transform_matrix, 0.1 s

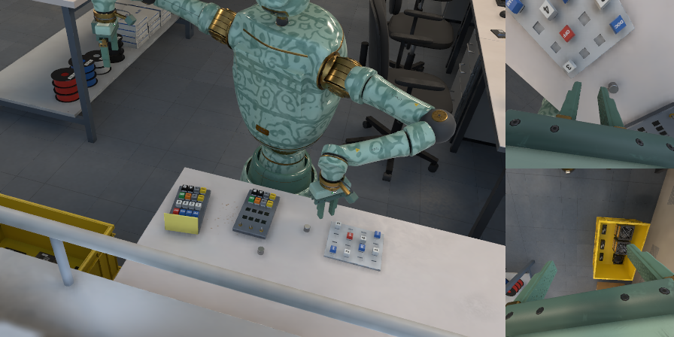R 443 -438 1054, 0 0 -100, 76 65 0, 110. L 334 387 813, -6 3 -100, 88 -48 -6, 27. Base. Camera 1284 802 1817, -61 -45 -65, -64 77 7
right matrix: -0.645 0.764 0.001 0.443 0.764 0.645 0.003 -0.438 0.001 0.002 -1.000 1.054; gripper: 0.110
left matrix: 0.481 0.875 -0.056 0.334 0.877 -0.479 0.032 0.387 0.001 -0.064 -0.998 0.813; gripper: 0.027
base: 0.000 0.000 0.000

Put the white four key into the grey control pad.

right matrix: -0.645 0.764 0.001 0.443 0.764 0.645 0.001 -0.438 0.000 0.001 -1.000 1.054
left matrix: 0.727 0.686 -0.011 0.320 0.685 -0.725 0.068 0.443 0.039 -0.057 -0.998 0.807
